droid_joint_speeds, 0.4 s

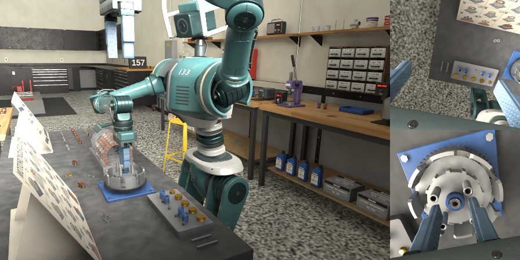R joints 71 17 -84 114 73 -97 95, 329 1 982, 0 1 -100, 0 -100 -1, 36. L joints -22 137 35 68 130 -108 8, 435 408 1360, 0 0 -100, 0 -100 0, 110. Torso joints 477. Base. Camera 597 1036 1355, -46 -86 -23, -88 47 1

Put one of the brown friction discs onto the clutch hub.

[0.19, 0.29, 0.09, 0.12, -0.20, 0.00, -0.20, 0.80, 0.00, 0.00, 0.00, 0.00, 0.00, 0.00, 0.00, 0.00, 0.000, 0.000, 0.000, 0.000]
